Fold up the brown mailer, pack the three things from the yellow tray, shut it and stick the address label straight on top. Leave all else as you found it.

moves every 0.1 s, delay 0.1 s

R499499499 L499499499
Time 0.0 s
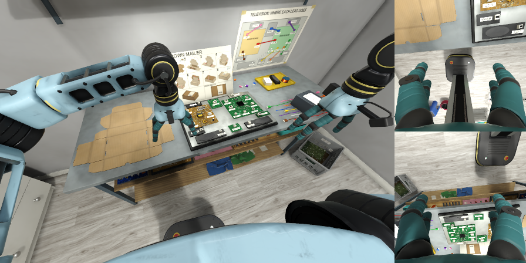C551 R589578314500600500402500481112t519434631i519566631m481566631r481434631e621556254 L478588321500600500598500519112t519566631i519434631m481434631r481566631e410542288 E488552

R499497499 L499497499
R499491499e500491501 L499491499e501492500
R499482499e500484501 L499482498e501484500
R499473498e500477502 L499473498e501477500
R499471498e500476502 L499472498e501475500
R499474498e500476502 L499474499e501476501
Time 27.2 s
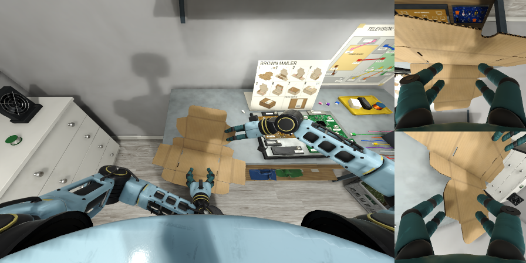C556 R538625329449583525415456472060t519462631i519538631m481538631r481461631e615577257 L501654293501556583400500502062t518539631i519461631m481461631r481539631e430608274 E500556

R481504488477524471500 L502508471
R475509491483518476500 L503509476e505511478
R470514493489510481500 L503511480501500500500e502512474
R465521495493504486500 L503512485e501511475
R461526496495501488500 L503513489e501509480
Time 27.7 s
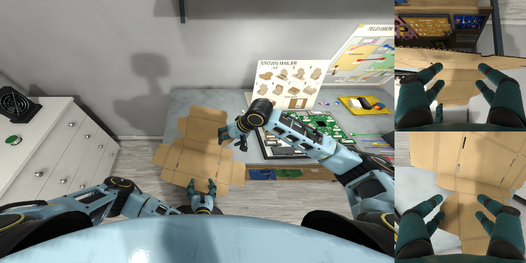C556 R530630326482598512402482500060t519462631i519538631m481538631r481462631e601586274 L502658283501555583400499502062t518539631i519461631m481461631r481539631e432613265 E500556

R457531499496501489500 L503515493501500500500
R454535500497500489500 L502516497502500500500
R455537502497500490500 L502515500
R459538503497500491500 L502513504
R468538504498500493500 L502510510502500499500
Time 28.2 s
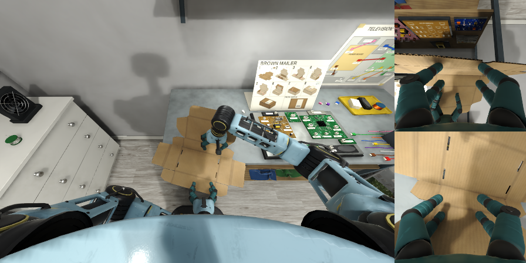C556 R513644326496600506400496502060t519462631i519538631m481538631r481462631e581593284 L503664282501553585400499501062t518539631i519461631m481461631r481539631e434615261 E500556

R476539505 L502508516
R484540506 L501505522503500500500
R490540507 L501503525503500500500
R494532505 L500501520
R498523503r500501500
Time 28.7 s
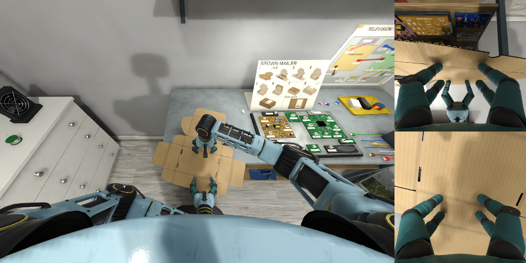C555 R506659330500600505400500502060t519462631i519538631m481536630r481461631e570597286 L504666290502550586400500502061t518539631i519462630m481461631r481539631e434614264 E500556

R500518501m500503501 Li500499501
R501518501 Li500498502
R501518501m500505502
Rt500501501m500506502
R502516500i500501501m500508502 Li500497503
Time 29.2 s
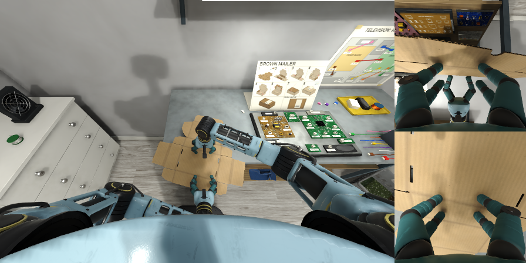C555 R506661332499600506400499502060t519461630i519537630m481534630r481462631e569597287 L505665292503550586400502503061t518539631i519462630m481461631r481539631e434614266 E500556

hold
Rm500509502
Ri500501501m500510502
Rm500511502 L499505507i500496502
R502515500t500501501i500501501 L499502505
R501514500i500501501m500512502 L500498504i500495502
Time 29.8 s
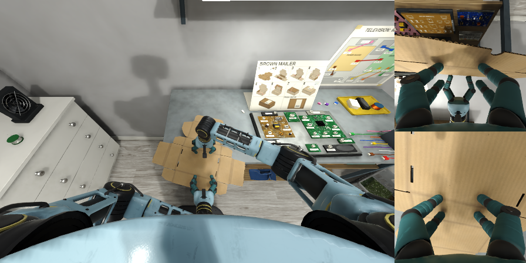C555 R506660332499600506400499502060t518462631i519538631m481535630r481462631e570597287 L505664292504550586400503503060t518539631i519463631m481461631r481539631e433614267 E500556

R501513500i500501501m500513502 L501496502
Rt500501501 L501494501
Rm500513501 L500493501i500494502
Rt500500501m500513500 L499492501i500493501
Rm500510500 L499491501
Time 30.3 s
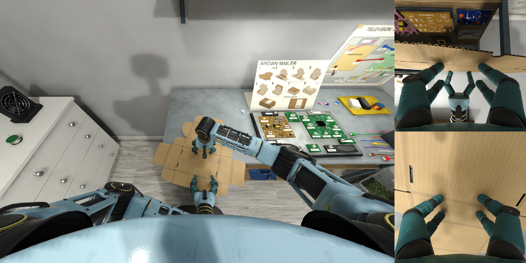C555 R506662331500600505400500502060t518462631i519538631m481544632r481462631e569597286 L505660290502550586400501502061t518539631i519463632m481461631r481539631e433614265 E500556

Rm500500499 L494489505500499502500i500493500e496496507
Rm500492499 L485486511498499502500e484492512
R501505500m500491499 L476484516496499501500i500499499e474489515
R500505500 L471484520495500501500i500503499
R499505503501498501500t500499500 L472486522495500500500i500504499
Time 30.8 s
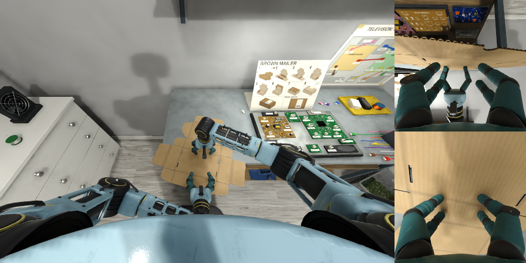C555 R506662330500600505400500502060t519463632i519539631m481540631r481462631e569597286 L498655294501554584400500502065t518539631i519458632m481461631r481539631e426611269 E500556

R497505505501496501500m500498500 L476489522
R496505509501493501500i500501500 L480493523498499500500
R494505511501491501500i500501500 L483496524498499500500
R494505513501490501500i500501500 L485498524i500501500
R493504514501490501500 L486498524
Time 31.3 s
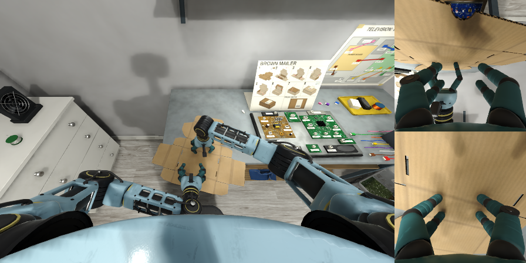C555 R504662333500600504400500492061t519461631i519537631m481538631r481462631e566596288 L490652303501557582400500501063t518539631i519460631m481461631r481539631e417606273 E500556

R493504514501490501500t499502500 L486498523499500500500
R493504514501490501500 L486498523499500500500
R493504513501491501500 L487500524
R494504511501491501500t499502500i500502500 L489503526499500500500e491489509
R496504508 L492505523
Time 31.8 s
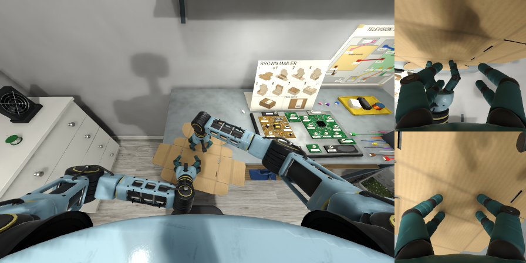C555 R502662338499600504402500479060t519462631i519537631m481538631r481462631e561594290 L485652313501558581400500501062t518539631i519461631m481461631r481539631e411602276 E500556

R498504505501496501500 L496504516
R499504503
hold
Rt499501500
Ri500501501
hold
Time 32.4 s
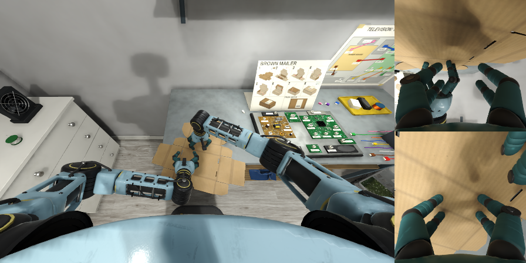C555 R501662340499600504403500476060t518462631i519538631m481538631r481462631e560593291 L484653317501559581400500501062t518539631i519461631m481461631r481539631e411600277 E500556

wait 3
L501500500
hold
hold
Rt500500501i500500501
hold
R501503499 L499499499
R503495495 L496495497
R507486490i500501500 L492491495499500500500
R513479481500503505500 L486490493493502496500
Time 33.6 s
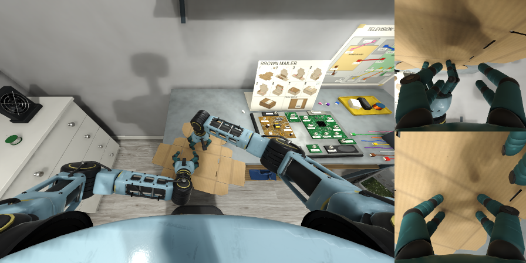C556 R502661338499600505403500476060t518462632i519538632m481538631r481462631e562594289 L484652316501559581400500501062t518539631i519461631m481461631r481539631e410600276 E500556

R520476472499505509500t500500499i500500499 L481491491487504492500
R527479464498507512500 L476494489482506488500
R532482458498507513500 L474496488479507487500
R535484455497507513500 L472498488478507486500
R535485454497507514500 L471498487478507486500
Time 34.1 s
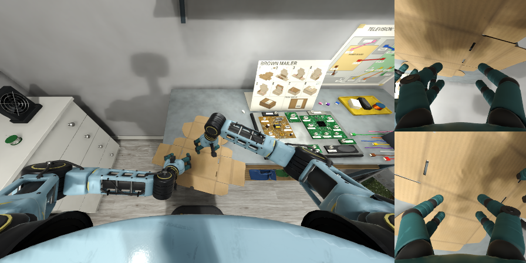C556 R511653325484599505402485484060t518463631i519538631m481538631r481462631e583596280 L474650312516575564401515507062t518539631i519461631m481461631r481539631e392589272 E500556

R535487452497507514500 L472499487478507486500
R533490449497508514500 L472500485477507486500
R531495444496508515500 L472502484476507485500
R528501440496509516500 L472503483476507485500
R525506436496509518500 L473504483476507484500
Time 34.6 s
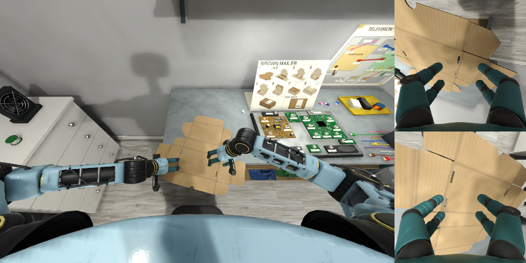C556 R523650304465594505406466496060t518462631i519538631m481538631r481462631e606590260 L463651305536587534407535509062t518539631i519461631m481461631r481539631e378572264 E500556

R523509434496510518500 L473505483476507484500
R520512436496510519500 L475506485476506484500
R518513443497509518500 L478508488477506485500
R513514457498507513500 L484510492484504488500
R509516471 L489513495
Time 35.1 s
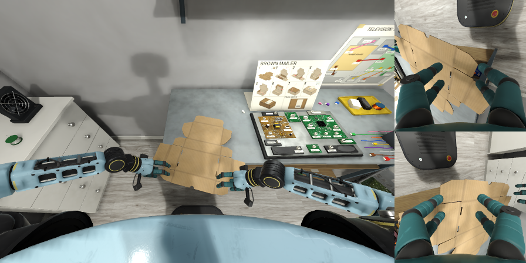C556 R530654281445583507417444509060t518462631i519538631m481538631r481462631e619574243 L454654299555584503416554502062t518539631i519461631m481461631r481539631e374565260 E500556

R504518484 L494517497
R502519493 L497518498
R500514497 L499514499
R500508499
hold
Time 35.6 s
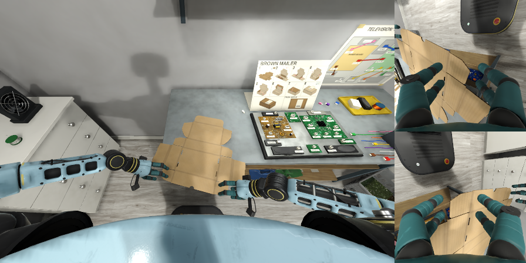C556 R531660277443582508419442511060t518462631i519538631m481538631r481462631e619576241 L453660298557582500418557501062t518539631i519461631m481461631r481539631e375567261 E500556

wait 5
R501500500
hold
hold
R500500499
hold
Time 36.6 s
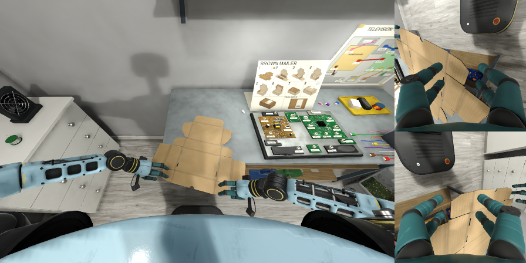C556 R531661278443582508419442511060t518462631i519538631m481538631r481462631e619576241 L453660298557582500418557501062t518539631i519461631m481461631r481539631e375567261 E500556

hold
R498500503
R497500506
R496499509500499500500
R496499510
R499499514500496500500
R503500519500493500500
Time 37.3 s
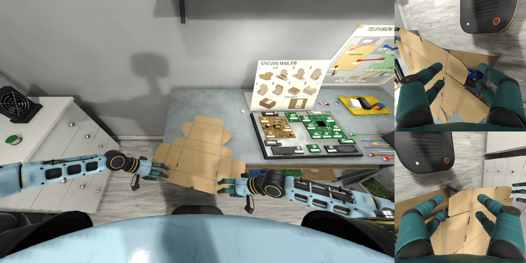C556 R530661281443582507419442510060t518462631i519538631m481538631r481462631e618578243 L453660298557582500418557501062t518539631i519461631m481461631r481539631e375567261 E500556

R507500523500490500500
R507499524500489500500
R507499523500490500500
R506499522501491501500
R505499521501491501500
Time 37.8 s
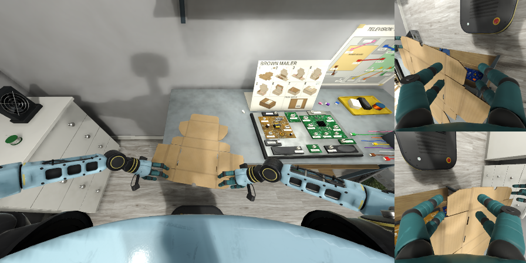C556 R532661289443582499418443500060t518462631i519538631m481538631r481462631e616580247 L453660298557582500418557501062t518539631i519461631m481461631r481539631e375567261 E500556

R505499519500492500500
R504499517500492500500 L500500502
R504499515500494500500 L500499505
hold
R502500505
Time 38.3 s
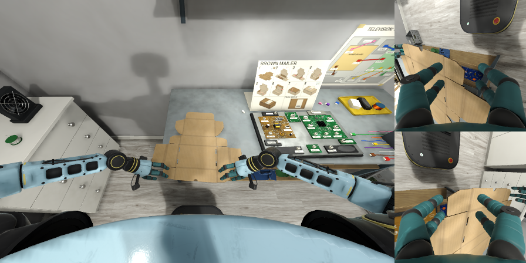C556 R534661297442581493419442491060t518462631i519538631m481538631r481462631e614583251 L453660299557582500418557501062t518539631i519461631m481461631r481539631e375567262 E500556

R501500501
hold
hold
hold
R502484498t500494500i500505500m500506500r500494500 L503486499t500506500i500494500m500494500r500506500
R505470500t500482500i500517500m500518500r500483500 L507473498500500501500t500518500i500482500m500482500r500518500
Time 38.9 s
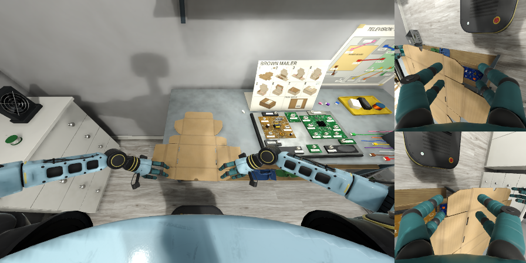C556 R535660298442581493419442490060t518462631i519539631m481538631r481462631e614582251 L453660299557582500418557501063t518540631i519461631m481461631r481539631e375567262 E500556

R507464510498502500500t500475501i500527500m500527500r500473500 L515469498504499506500t500525500i500474500m500474500r500526500
R507467524496505500500 L524474497509498512500e501494508
R506474541495507500500t500489499e494501519 L534482500514497516500
R505480553494508500500e488508526 L541488503517496518500
R506483559494508500500 L544492505518496518500
